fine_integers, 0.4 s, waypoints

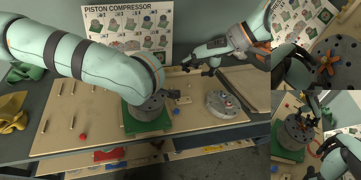R 474 -184 199, 0 0 -100, 34 94 1, 18, tips 14 18 90, 14 61 91, 5 37 63. L 452 -16 131, 0 0 -100, -100 -6 0, 13, tips 14 -21 91, 14 -58 91, 5 -37 62. Base. Head -1 37. Camera 207 -3 460, 63 -1 -78, -2 -100 0
47353,-18393,19898,5341,30934,75,1819,1395,1800,9024,1379,6078,9127,545,3680,6254,45162,-1635,13109,22800,-21574,-2,1302,1404,-2148,9075,1440,-5754,9144,541,-3666,6205,0,0,0,-168,6456

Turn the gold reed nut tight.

47377,-18393,19884,5343,30934,66,1843,1401,1805,9025,1367,6082,9121,546,3681,6265,45171,-1643,13076,22789,-21579,-11,482,1404,-2648,9075,1546,-5019,9141,542,-3610,6187,2,-13,-1,-172,6455
